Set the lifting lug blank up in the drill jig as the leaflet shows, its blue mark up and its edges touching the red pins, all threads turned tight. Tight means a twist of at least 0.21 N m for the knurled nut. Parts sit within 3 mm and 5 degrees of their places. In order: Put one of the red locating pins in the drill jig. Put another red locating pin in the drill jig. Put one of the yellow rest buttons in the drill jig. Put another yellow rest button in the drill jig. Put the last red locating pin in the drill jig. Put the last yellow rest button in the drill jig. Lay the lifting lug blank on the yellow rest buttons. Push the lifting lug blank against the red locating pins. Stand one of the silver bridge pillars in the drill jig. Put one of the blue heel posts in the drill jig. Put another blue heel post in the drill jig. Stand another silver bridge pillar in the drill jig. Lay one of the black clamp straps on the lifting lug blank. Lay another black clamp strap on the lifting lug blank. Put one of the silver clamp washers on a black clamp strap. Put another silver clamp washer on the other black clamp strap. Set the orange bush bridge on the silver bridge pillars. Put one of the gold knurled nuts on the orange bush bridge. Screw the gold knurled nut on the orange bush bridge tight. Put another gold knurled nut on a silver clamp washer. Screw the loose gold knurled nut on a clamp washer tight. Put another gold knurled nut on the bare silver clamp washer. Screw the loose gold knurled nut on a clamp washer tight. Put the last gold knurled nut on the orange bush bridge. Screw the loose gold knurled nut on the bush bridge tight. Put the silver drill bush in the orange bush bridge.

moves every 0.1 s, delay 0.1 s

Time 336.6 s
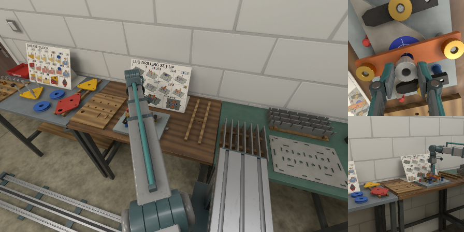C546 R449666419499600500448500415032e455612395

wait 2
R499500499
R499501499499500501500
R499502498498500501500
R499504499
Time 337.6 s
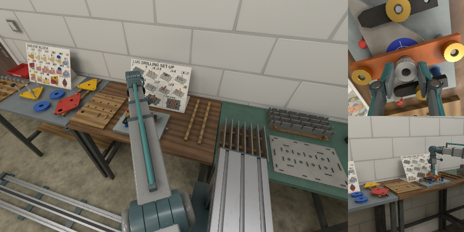C546 R448668419498600498448498414032e456614396

R500507500
R500507500
R500507500
R500506500
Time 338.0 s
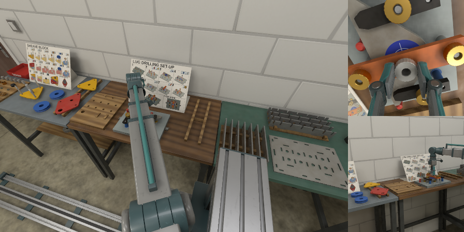C546 R448671419498600498448497414032e456616396

hold
hold
hold
R500500500500500500510
hold
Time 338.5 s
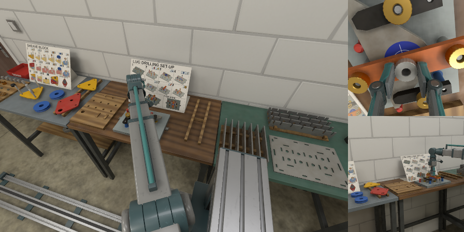C546 R448672419498600498448498414032e456617396

hold
hold
hold
R500492498
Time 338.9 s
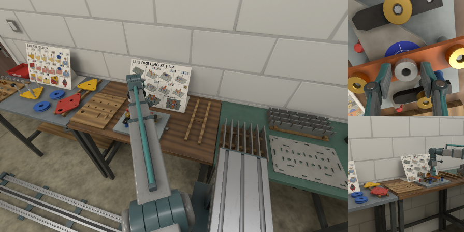C546 R448672419498600498448498414043e456617396

R501481496
R504467486
R507456475501500500537
R510451463
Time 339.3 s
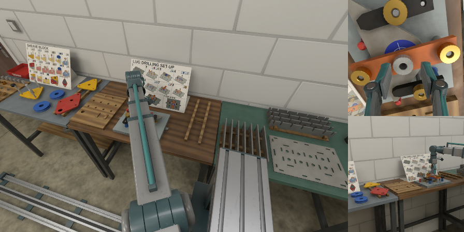C546 R449665416498600498448498414043e456613394

R512449456501500499500
R513452455
R513456456
R511469464500500499500
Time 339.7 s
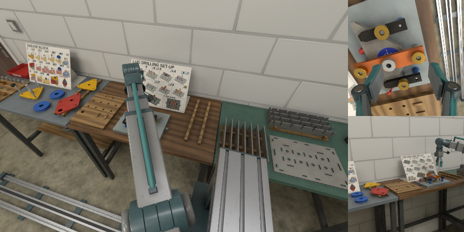C546 R453647402499600500448499414071e460599380

R508482472
R504494483
hold
hold
